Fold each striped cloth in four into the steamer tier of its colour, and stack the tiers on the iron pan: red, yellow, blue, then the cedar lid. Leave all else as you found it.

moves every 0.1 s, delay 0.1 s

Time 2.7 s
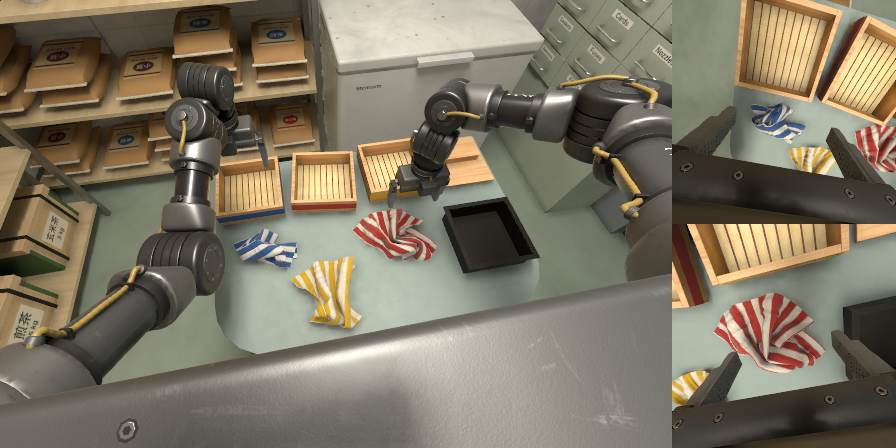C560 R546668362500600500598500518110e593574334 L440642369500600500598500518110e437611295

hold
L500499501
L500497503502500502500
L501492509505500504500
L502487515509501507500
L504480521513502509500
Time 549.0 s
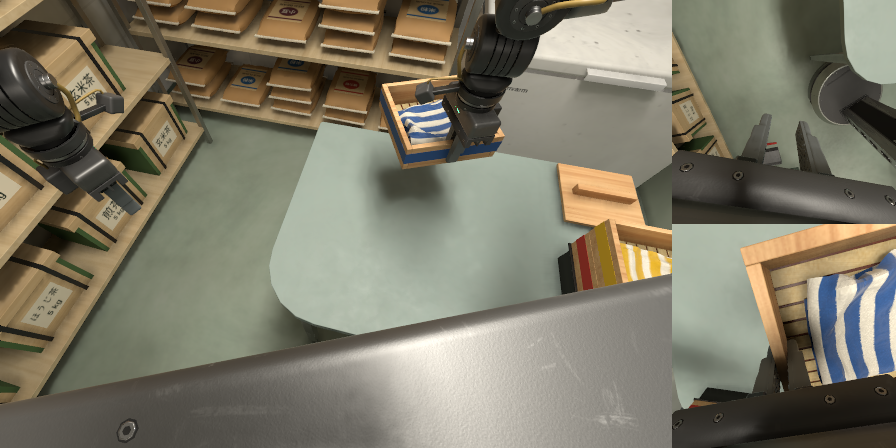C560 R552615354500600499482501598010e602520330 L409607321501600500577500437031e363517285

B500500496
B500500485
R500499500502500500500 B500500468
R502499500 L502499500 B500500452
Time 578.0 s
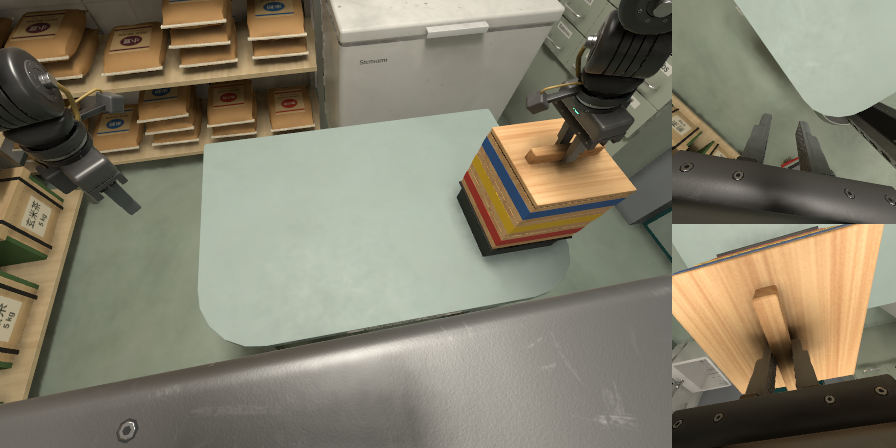C560 R603608349525597505482499598019e627517310 L409607321501600500577500437031e363517285

R500502500
R500502500
R500499500500500500500
hold
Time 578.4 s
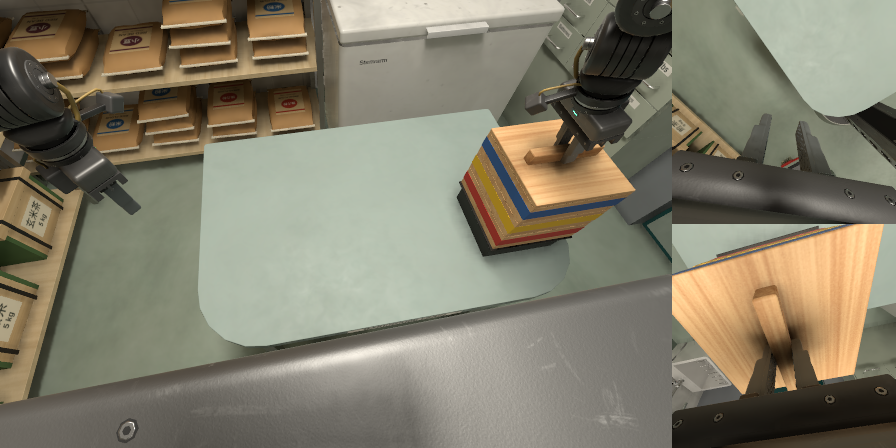C560 R603608349526597505482500598019e627518311 L409607321501600501577500437031e364517285

hold
hold
hold
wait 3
R500501499500500500510
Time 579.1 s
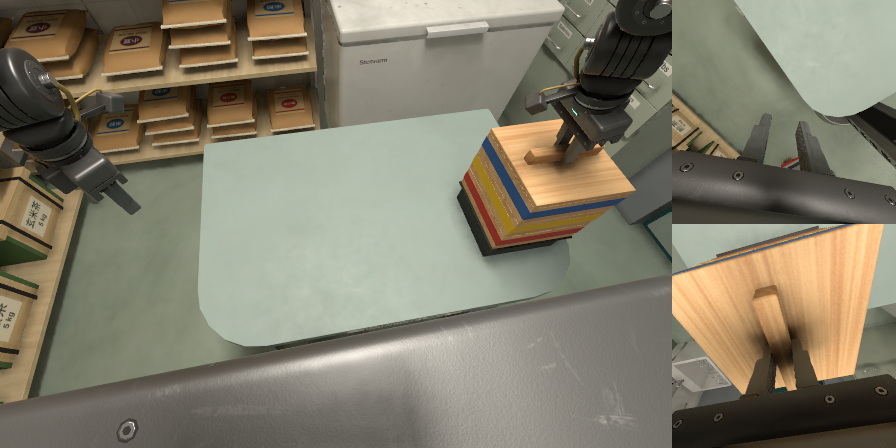C560 R603608349526597505482500598019e627517310 L409607321501600500577500437031e363517285

R500501499500500500504
hold
R500500500
R500500500500500500516
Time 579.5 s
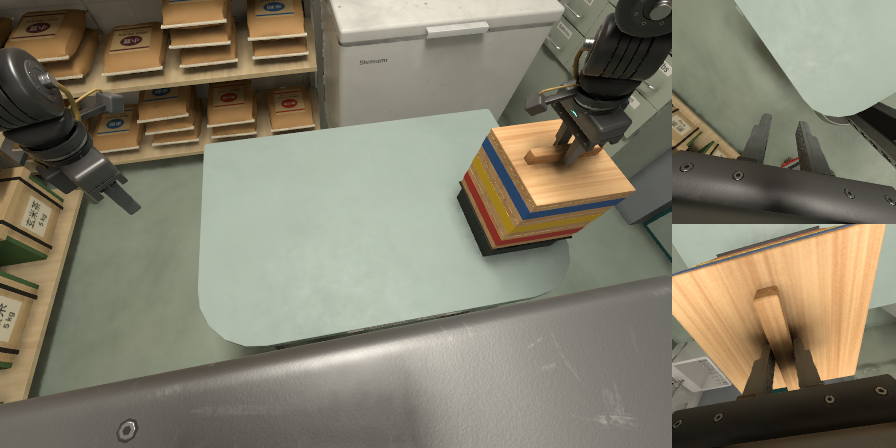C560 R603609349526597505482500598023e627518311 L409607321501600501577500437031e364517285

hold
R500499500
hold
R500499500500500500506
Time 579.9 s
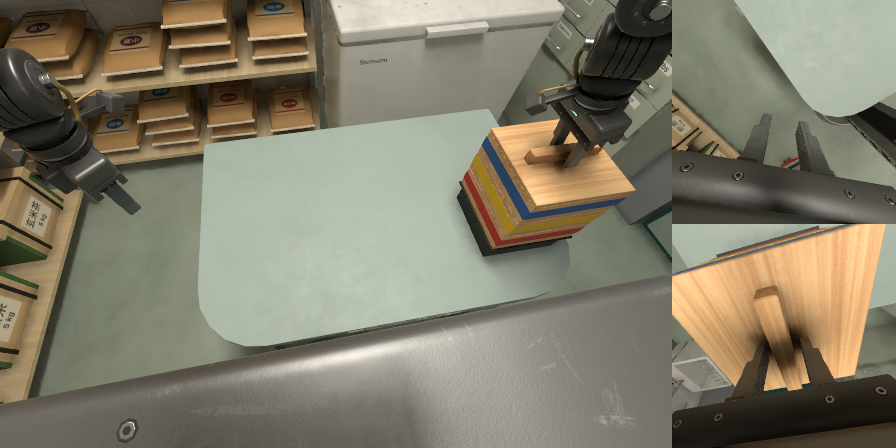C560 R603608349526597505482500598039e627518310 L409607321501600500577500437031e364517285

R499497500
R499492500500500500505
R498487499
R497483499500500500505
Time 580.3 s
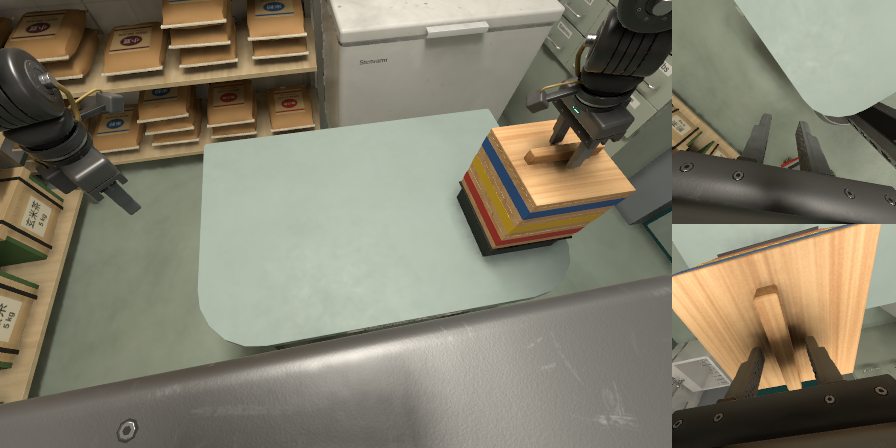C560 R603607349526597505482500598050e627517310 L409607321501600500577500437031e363517285

R495480499e496485497
R494478500500500500504e493478496
R493479500e491478497
R492482500500500500506 L500500500500500500513
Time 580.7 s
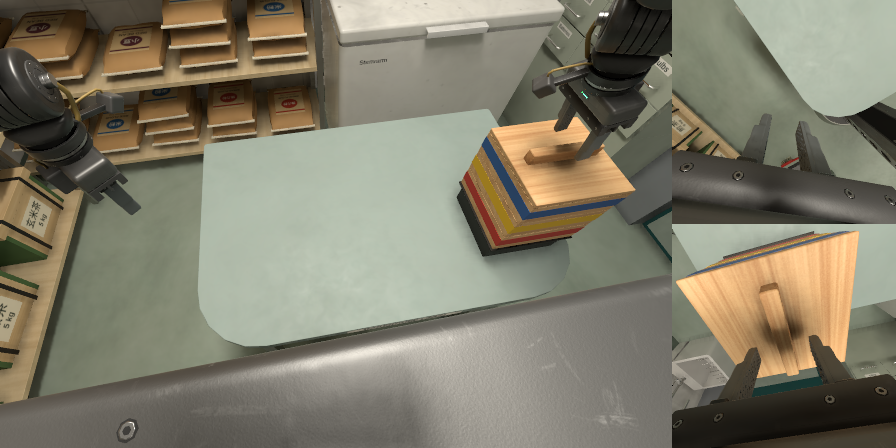C560 R601598349525597505482500598060e625510309 L409607321501600500577500437031e363517285

R489487500500501500500
R485491500500501501506 L500500500500500500526
R479495500500503503500 L500500500
R472496501500504504506 L500500500500500500514
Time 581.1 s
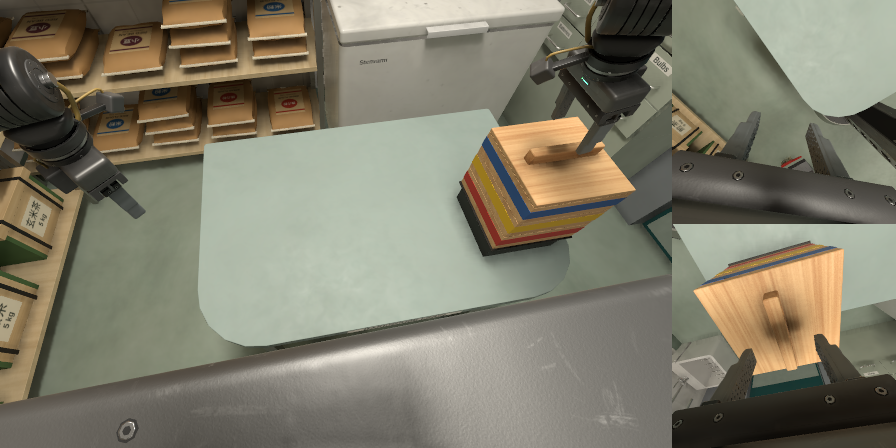C560 R596595349525597505483499599072e622507309 L409607321501600500577500437057e364517285

R466497502500505505500
R462497502500505506506 L500500500500500500514
R460498502500506507500
R459498502500506507506e482493511 L500500500500500500513
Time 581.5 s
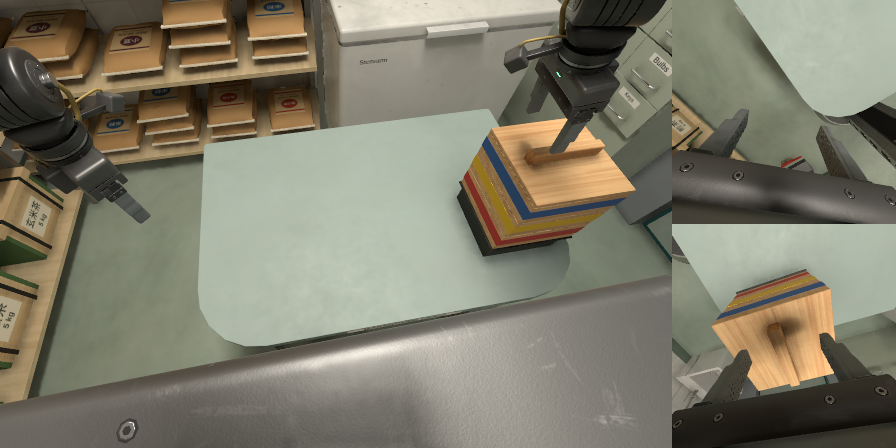C560 R582593350518598503491498600084e616505314 L409607321501600500577500437084e364517285

R460499501500506507500
R462499499500506506504 L500500500500500500514
R464500498500507505500
R464500498500507504503
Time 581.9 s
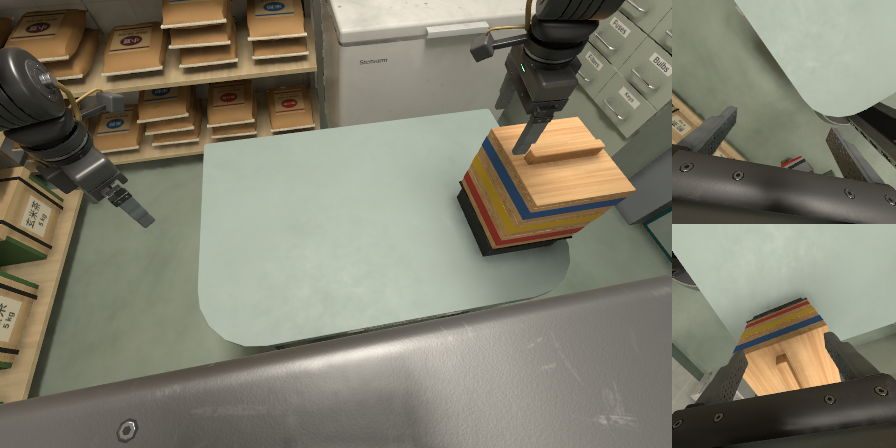C560 R569593350511599502498498600094e611503317 L409607321501600500577500437110e364517285

R464502497500507504500
R463503496500507504503
R462504495500508504500e478498512
R462504495499508503504
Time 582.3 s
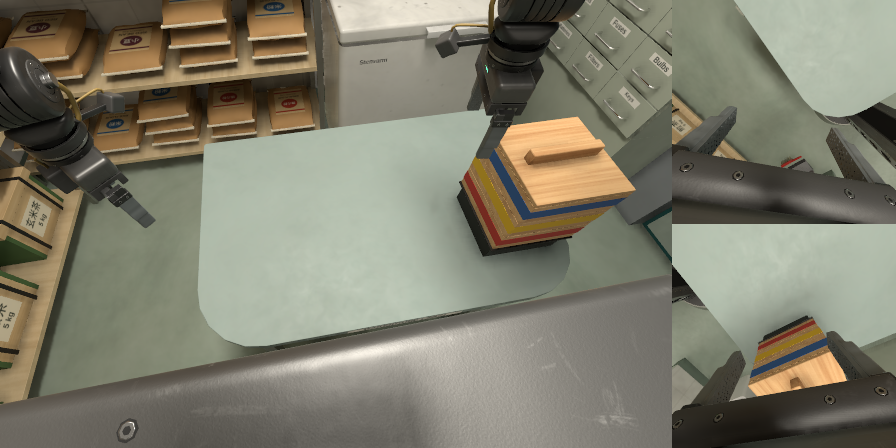C560 R553594348506600502509498600100e601503323 L409607321501600500577500437110e364517285

R462504496499508503500
R464504496500507503503
R468504497500507503500
R472504496500506503503 L500499499
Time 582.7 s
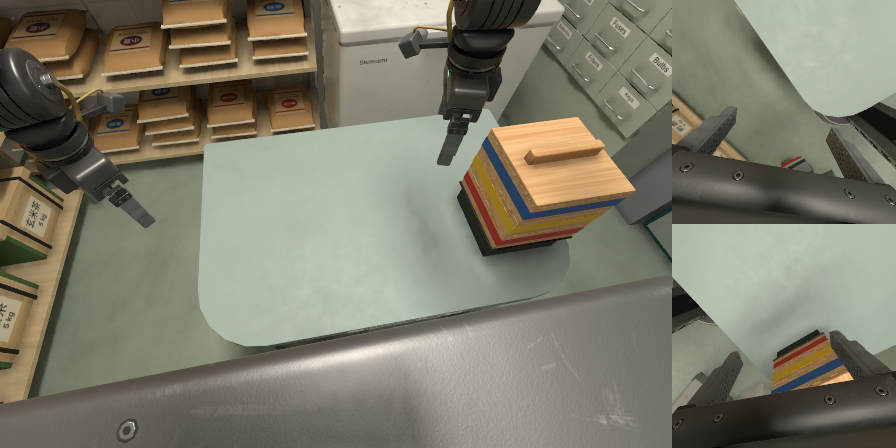C560 R540596347503600501519499598107e592503328 L409607321501600500577500437110e364517285

R477503497500505503500 L500499499
R480502497500504502500
R488502498500503501500
hold
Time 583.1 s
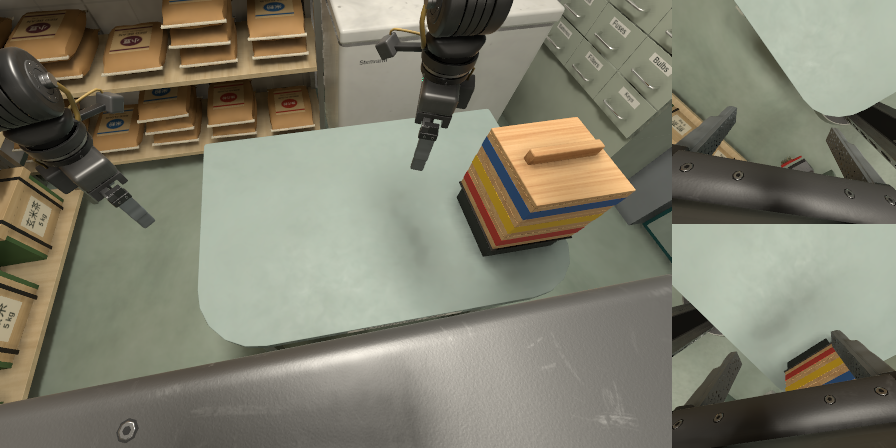C560 R532597346500600500525500597110e587505331 L409607321501600500577500437110e364517285

R499500500
hold
hold
hold
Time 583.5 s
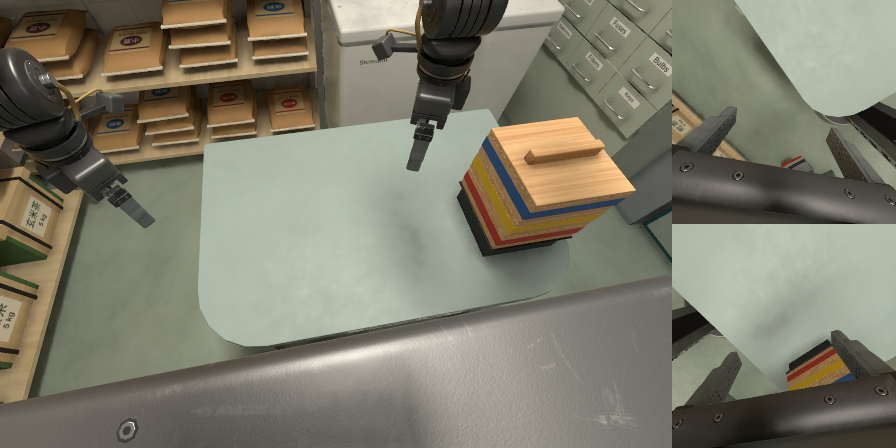C560 R532597346500600500525500597110e587505331 L409607321501600500577500437110e363517285

hold
hold
hold
hold
